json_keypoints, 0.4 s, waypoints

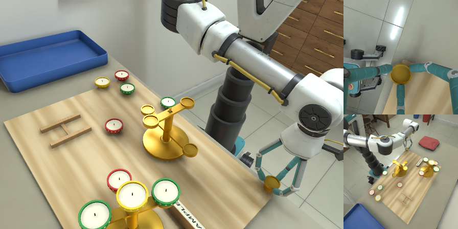R 395 283 41, 0 0 -100, 94 -35 0, 35, tips 0 -24 198, 21 12 199, -21 12 199. Base. Camera 876 246 572, -63 -39 -67, -61 79 11
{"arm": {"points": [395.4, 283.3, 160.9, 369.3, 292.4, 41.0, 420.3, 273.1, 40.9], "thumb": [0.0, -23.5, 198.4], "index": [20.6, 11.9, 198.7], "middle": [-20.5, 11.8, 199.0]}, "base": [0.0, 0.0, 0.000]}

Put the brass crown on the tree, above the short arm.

{"arm": {"points": [405.5, 232.5, 206.4, 385.1, 234.1, 86.4, 424.9, 230.3, 86.3], "thumb": [0.0, -8.7, 194.4], "index": [-0.4, 0.0, 191.7], "middle": [1.5, -0.2, 191.0]}}
